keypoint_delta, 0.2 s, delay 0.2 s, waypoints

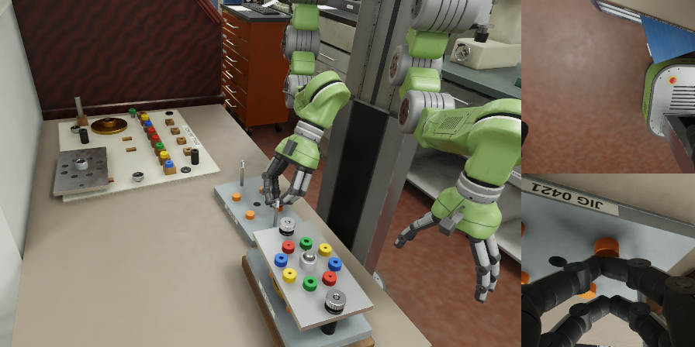R 65 467 632, -36 86 -37, 73 2 -68, 0, tips 18 -9 147, 18 2 143, -18 7 147, -18 -5 147. L 352 447 450, 0 100 0, -64 0 77, 126, tips 18 74 147, 18 -74 147, -18 -74 147, -18 74 147. Base. Camera 520, 4 53 84, 100 -7 0

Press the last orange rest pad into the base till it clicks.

R499521502501502503501502503t501517492i500484493m500479488r500521488 L498500499501501500501500500 B500500500
